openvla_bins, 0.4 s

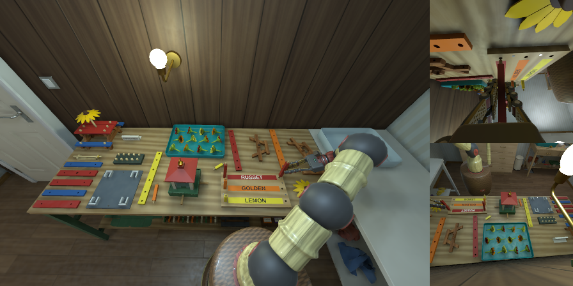R 425 157 950, -87 32 38, -2 75 -67, 17. Base. Camera 926, 0 -67 -74

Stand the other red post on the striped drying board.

129 133 133 128 128 128 14 128 128 128
